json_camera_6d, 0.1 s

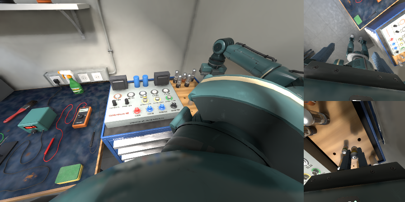R 313 -94 593, 0 71 70, 99 9 -9, 19. L -344 -41 -5, 0 71 70, 65 -53 54, 110. Base. Head -49 44. Camera 457, 0 -71 -70
{"right": {"position": [0.313, -0.094, 0.593], "rotation": [0.131, -0.696, 0.706, 0.991, 0.093, -0.092], "gripper": 0.019}, "left": {"position": [-0.344, -0.041, -0.005], "rotation": [-0.761, -0.455, 0.463, 0.649, -0.533, 0.543], "gripper": 0.110}, "base": [0.000, 0.000, 0.000], "head": [-0.863, 0.775]}

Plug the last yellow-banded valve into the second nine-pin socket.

{"right": {"position": [0.266, -0.106, 0.566], "rotation": [0.049, -0.701, 0.712, 0.999, 0.036, -0.034], "gripper": 0.000}, "left": {"position": [-0.344, -0.041, -0.005], "rotation": [-0.761, -0.455, 0.463, 0.649, -0.533, 0.543], "gripper": 0.110}, "base": [0.000, 0.000, 0.000], "head": [-0.860, 0.774]}
